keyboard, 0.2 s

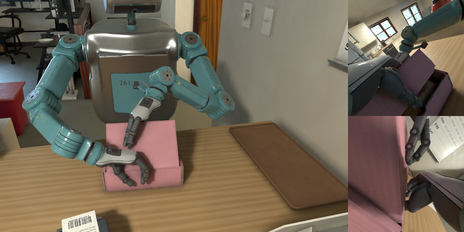R -104 542 613, 36 93 -3, 93 -35 12, 22, tips 15 28 124, 21 66 126, 4 65 125. L -122 471 732, -24 95 -20, 23 26 94, 94, tips 16 7 124, 21 -103 125, 4 -102 126. Base. Camera 593, 1 47 88, 100 -1 0

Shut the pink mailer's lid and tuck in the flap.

R> x1 L> d2 r1 k1 x17 index 1 1 0 middle 0 1 0
